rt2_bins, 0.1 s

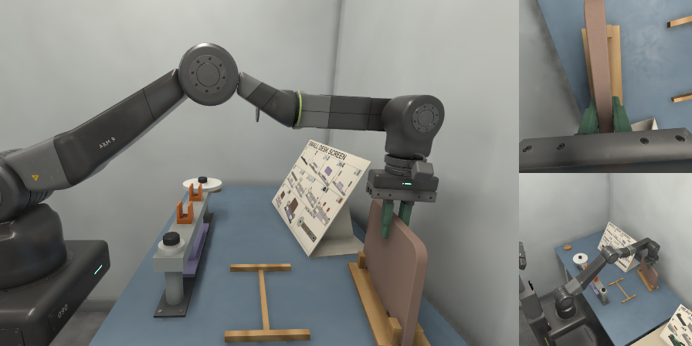R 804 -43 163, -1 0 -100, -99 17 1, 18. Base. Camera 502 -515 405, 7 96 -25, 100 -6 3

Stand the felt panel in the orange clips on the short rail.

0 128 128 138 128 128 128 232 128 128 128
